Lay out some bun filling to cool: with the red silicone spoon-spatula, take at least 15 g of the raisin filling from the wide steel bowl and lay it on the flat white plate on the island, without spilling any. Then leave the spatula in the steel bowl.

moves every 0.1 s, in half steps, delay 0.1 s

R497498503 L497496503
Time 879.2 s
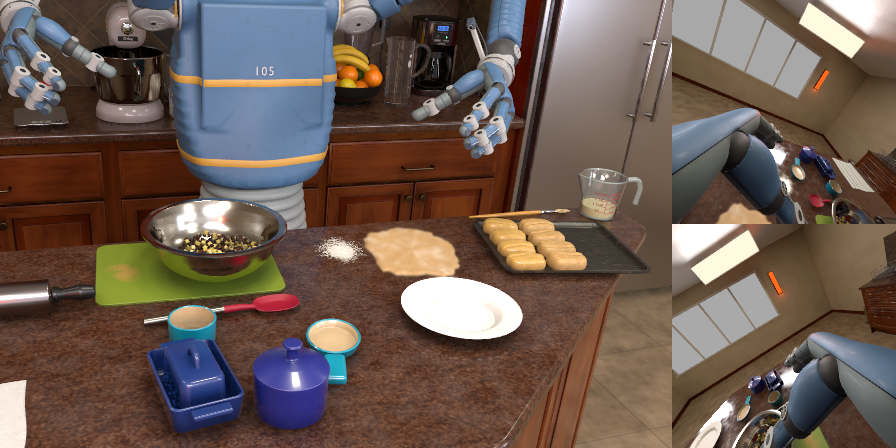C523 R380579606583551478474500403154t526483696i537667699m507668700r478668694e411489668 L567596626423549459455505589154t526517696i537333699m507332700r478331694e617510774

Ri499500500m500497500
Ri496500500m500469498r500484502
Ri493500499m501430477r500434490
Ri491500499m503414440r502406454
Rm503438433r504420417
Rm503474452r504463426
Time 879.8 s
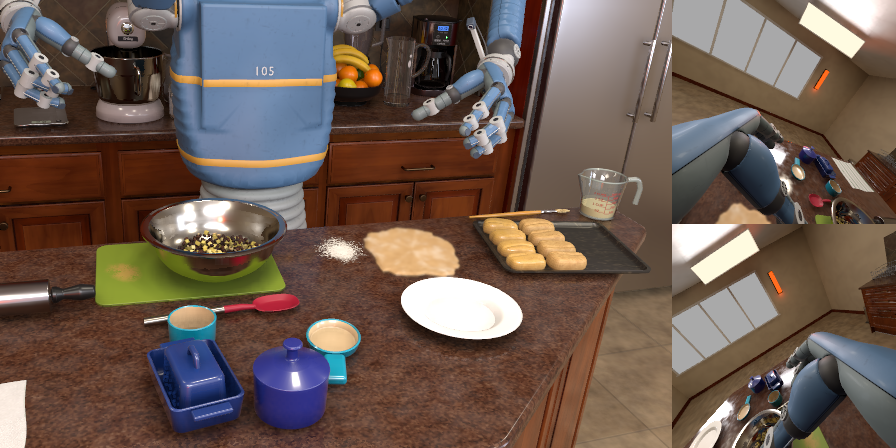C523 R380579607583551478475500403117t526483696i529667698m509583658r479583666e411489668 L567596626423549459455504589154t526517696i537333699m507332700r478331694e617510774

Rm501494481
Rm500498490r500500488
Rm500500493
hold
hold
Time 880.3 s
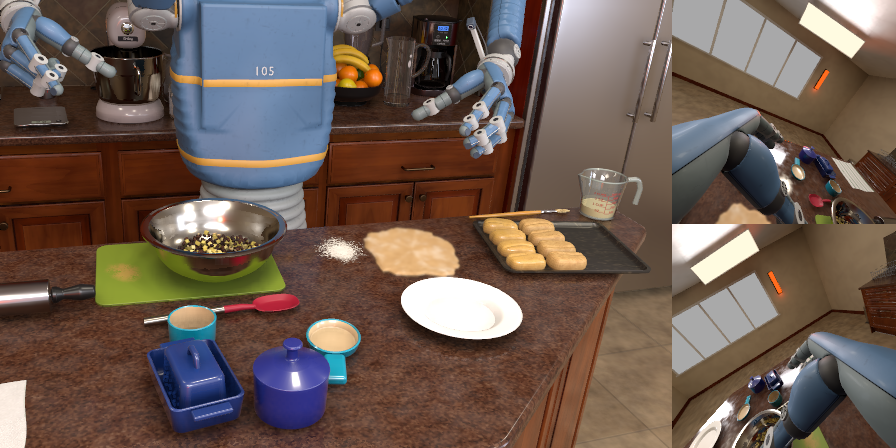C523 R380579607583551478474500403111t526482696i527667697m510570620r481564607e411489668 L567596626423549459455504589154t526517696i537333699m507332700r478331694e617510774

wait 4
R500500500
R501502496497498501500
R505508493495498502500
R507514488492496504500e495510490
R510520484490496505500e491510488
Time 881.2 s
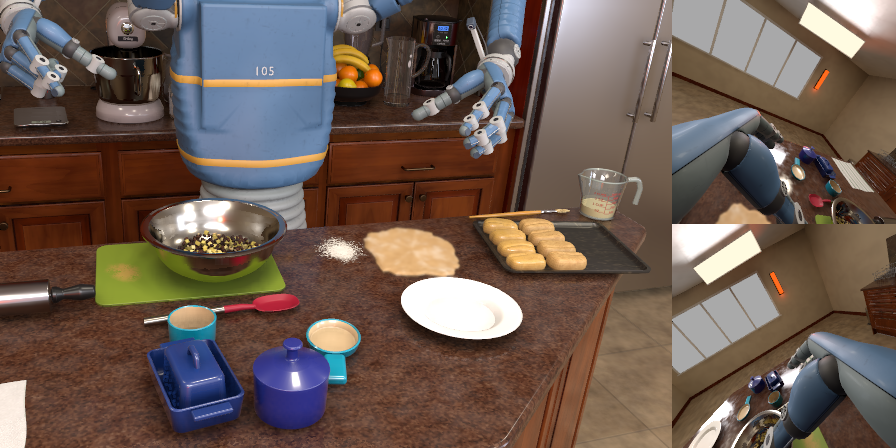C523 R381581605583551478476497403111t526482696i527667697m511570620r481564606e411490667 L567596626423549459455504589154t526517696i537333699m507332700r478331694e617510774

R514526479485494505500e488512485
R518532475483494507500e487518483
R522536468480492508500e486520480
R526540463480492510500e484522479
R531544460477494511500e482522479
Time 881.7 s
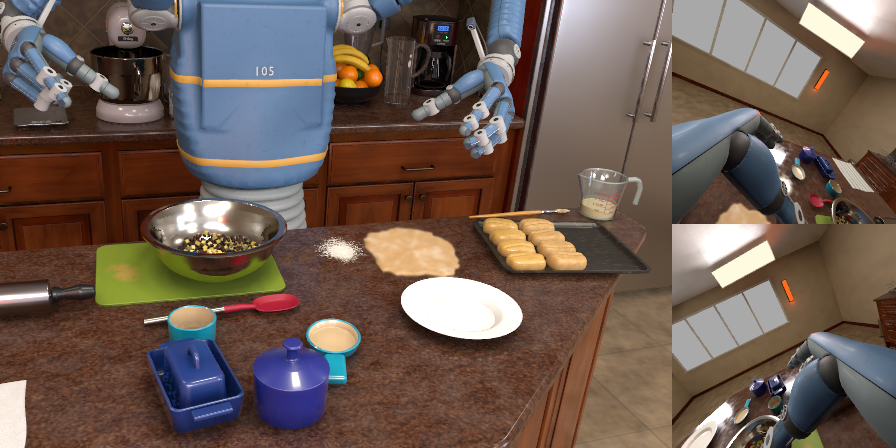C523 R385588599582553476482484403111t526482696i527667697m511570620r481564606e407493663 L567596626423549459455504589154t526517696i537333699m507332700r478331694e617510774

R535548457472496511500e481524476
R538550454470496512500e479526475
R541552451467498514500e475528474
R547552447467500514500e474530473
R550552444465504515500e471530475
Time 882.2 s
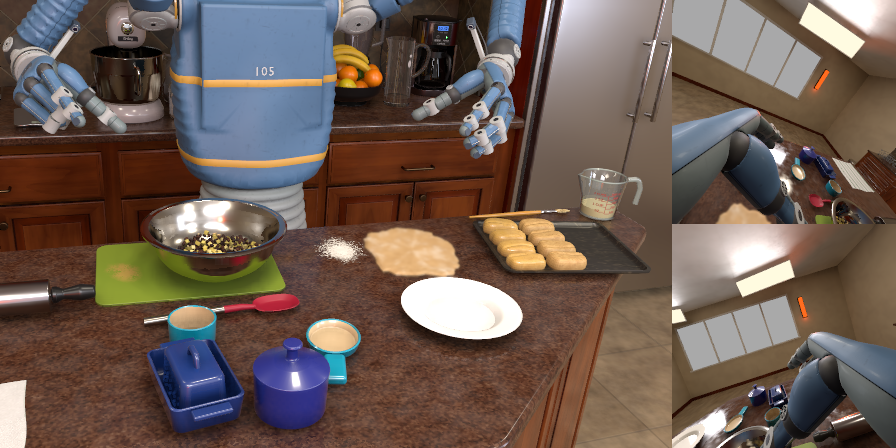C523 R394599588578554468488462408111t526482696i527667697m511570620r481564606e401498658 L567596626423549459455504589154t526517696i537333699m507332700r478331694e617510775

R551550442465508515500e471532475
R552550440465510515500e470536472
R552546438467514516500e467534473
R553542436467518516500e465534474
R550540437470522517500e462536476
